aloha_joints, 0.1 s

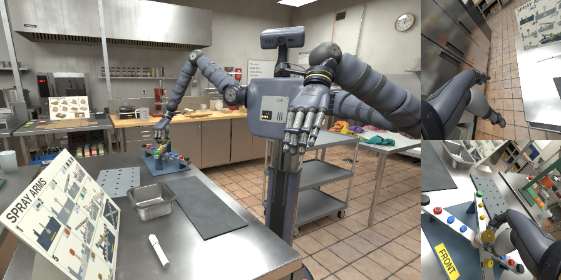R joints 5 129 -80 107 51 31 49, 238 -606 1037, 0 1 -100, 100 4 0, 26, tips 14 25 124, 24 66 125, 6 66 124, -10 41 58, -21 40 52. L joints 81 49 -53 107 63 -97 47, 562 236 1249, 0 0 -100, -100 0 0, 96, tips 15 12 123, 21 -106 124, 4 -106 125, -13 -107 122, -28 -104 102. Torso joints 808. Base. Camera 1100 383 1392, -77 -58 -26, -60 80 1
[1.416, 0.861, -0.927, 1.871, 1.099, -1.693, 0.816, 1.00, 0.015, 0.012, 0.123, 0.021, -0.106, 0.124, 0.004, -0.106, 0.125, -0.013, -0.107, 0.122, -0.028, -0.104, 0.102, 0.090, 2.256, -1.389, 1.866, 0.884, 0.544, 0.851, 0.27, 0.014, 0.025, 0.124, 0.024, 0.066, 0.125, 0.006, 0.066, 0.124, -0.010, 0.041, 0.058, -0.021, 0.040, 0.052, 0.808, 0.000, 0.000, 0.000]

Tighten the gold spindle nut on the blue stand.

[1.412, 0.859, -0.930, 1.869, 1.095, -1.689, 0.815, 1.00, 0.015, 0.012, 0.123, 0.021, -0.106, 0.124, 0.004, -0.106, 0.125, -0.013, -0.107, 0.122, -0.028, -0.104, 0.102, 0.269, 2.273, -1.431, 1.991, 1.169, 0.254, 0.765, 0.12, 0.018, 0.035, 0.122, 0.023, 0.065, 0.125, 0.006, 0.064, 0.124, -0.010, 0.041, 0.057, -0.021, 0.040, 0.052, 0.810, 0.000, 0.000, 0.000]
